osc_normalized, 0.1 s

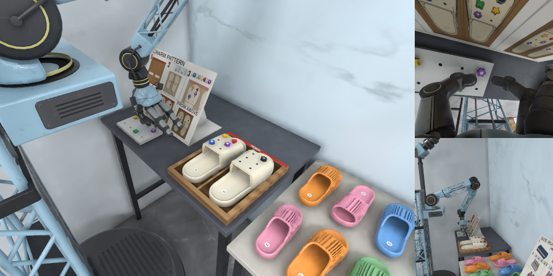R 389 180 828, 4 -14 -99, 23 -96 14, 26, tips 0 -26 158, 30 124 157, 0 23 160, -30 125 157. Camera -1 -584 1399, 53 59 -61, 75 -67 1

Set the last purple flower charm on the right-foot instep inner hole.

[-0.003, 0.004, -0.032, 0.007, 0.011, -0.009, 0.65, 0.000, 0.000, 0.000, 0.000, 0.000, 0.000, 0.000, 0.000, 0.000, 0.000, 0.000, 0.000]
